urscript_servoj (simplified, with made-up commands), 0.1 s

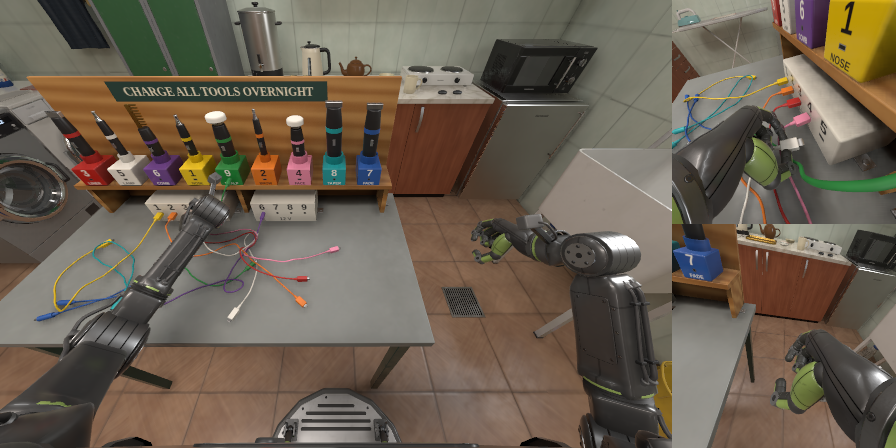R joints 4 36 20 121 50 -84 32, 447 -338 114, 17 42 -89, 96 -28 5, 17, tips 17 25 107, 17 69 107, 6 44 74, -10 40 66, -21 39 60. L joints 37 34 -30 84 -2 -94 114, 591 409 32, 46 4 -89, 3 -100 -3, 5, tips 18 -32 107, 21 -60 109, 6 -45 62, -10 -44 55, -22 -42 50. Torso joints 386. Base. Head 0 46. Camera 102 0 556, 70 0 -72, 0 -100 0
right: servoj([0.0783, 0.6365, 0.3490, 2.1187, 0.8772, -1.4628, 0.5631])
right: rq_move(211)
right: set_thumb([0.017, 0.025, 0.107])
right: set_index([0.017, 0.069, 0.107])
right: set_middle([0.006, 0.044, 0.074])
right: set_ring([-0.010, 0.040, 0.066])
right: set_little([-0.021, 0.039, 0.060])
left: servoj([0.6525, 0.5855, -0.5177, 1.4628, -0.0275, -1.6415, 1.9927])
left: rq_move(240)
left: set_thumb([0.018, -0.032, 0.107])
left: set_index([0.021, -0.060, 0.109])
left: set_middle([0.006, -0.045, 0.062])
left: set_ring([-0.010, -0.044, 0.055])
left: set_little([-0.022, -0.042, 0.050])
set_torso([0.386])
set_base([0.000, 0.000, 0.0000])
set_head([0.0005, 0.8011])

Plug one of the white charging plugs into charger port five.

right: rq_move(209)
right: set_little([-0.022, 0.040, 0.059])
left: servoj([0.7086, 0.5246, -0.5304, 1.3663, -0.0755, -1.6474, 2.0334])
left: rq_move(255)
left: set_thumb([0.019, -0.044, 0.101])
left: set_index([0.021, -0.047, 0.102])
set_base([0.000, 0.000, 0.0001])
set_head([-0.0017, 0.7997])
